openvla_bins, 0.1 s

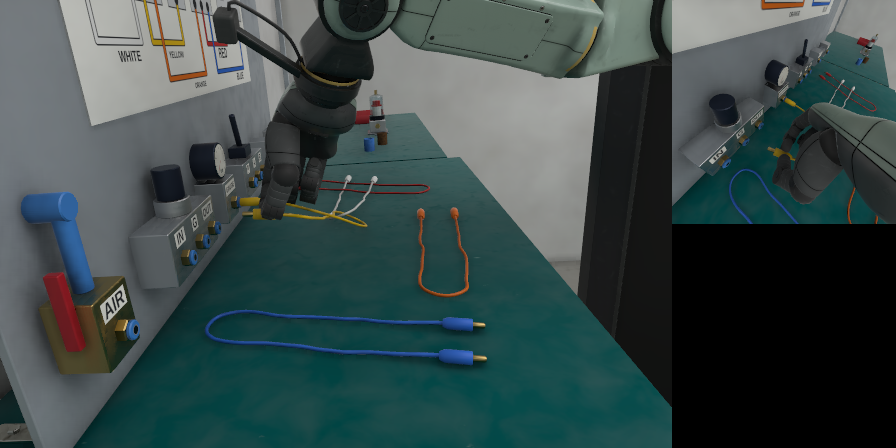R -76 -3 547, -25 96 12, -11 -15 98, 0, tips 23 45 127, 27 69 130, 8 54 76, -13 52 67. Base. Camera 280, -8 -94 -34

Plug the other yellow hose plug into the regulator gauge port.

121 134 128 128 142 132 0 128 128 128 128 128 128 128 128 128 128 128 128 128 128 128
